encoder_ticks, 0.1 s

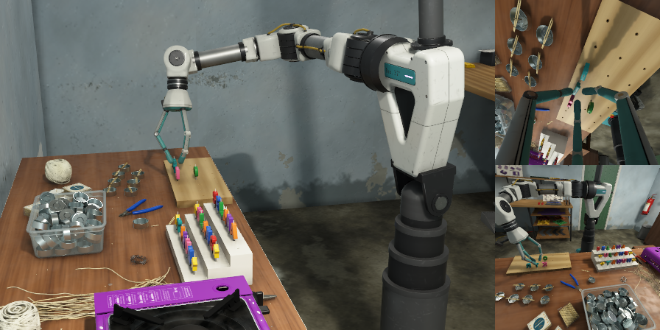R joints 105 92 -109 79 -68 78 -2, 458 -556 71, 12 32 -94, -96 28 -2, 21, tips 0 -17 199, 15 9 199, -15 8 199. Torso joints 260. Base. Camera 894 1190 647, -33 -89 -31, -94 35 0
3243,3099,813,2943,1271,2937,2027,21,0,-17,199,15,9,199,-15,8,199,260,0,0,2048

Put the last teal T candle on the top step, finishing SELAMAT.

3228,3097,803,2942,1279,2914,2018,15,0,-13,199,12,7,199,-11,6,199,260,0,0,2048
